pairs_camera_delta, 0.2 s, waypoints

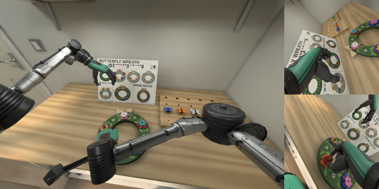R -142 226 395, -2 76 65, -39 -60 70, 11, tips 15 28 125, 16 66 125, 6 43 73, -10 41 63, -21 39 57. L -221 -67 569, 1 77 63, -100 6 -7, 78, tips 15 0 124, 21 -93 125, 4 -93 125, -12 -93 122, -27 -91 108. Base. Head 3 32. Camera 482, -1 -78 -63

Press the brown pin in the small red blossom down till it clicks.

R: position x=+0 y=-13 z=-10 grip=+1 thumb thumb_x=+0 thumb_y=+0 thumb_z=+0 index index_x=+0 index_y=-1 index_z=+0 middle middle_x=+0 middle_y=+1 middle_z=+1 ring ring_x=+0 ring_y=+0 ring_z=+1 little little_x=+0 little_y=+0 little_z=+1 | L: position x=+0 y=+0 z=+0 rotation rx=-0.1 ry=+0.1 rz=+0.0 grip=+1 thumb thumb_x=+0 thumb_y=+0 thumb_z=+0 index index_x=+0 index_y=+0 index_z=+0 middle middle_x=+0 middle_y=+0 middle_z=+0 ring ring_x=+0 ring_y=+0 ring_z=+0 little little_x=-1 little_y=-3 little_z=-2 | base forward=+0 left=+0 turn_left=+0.0
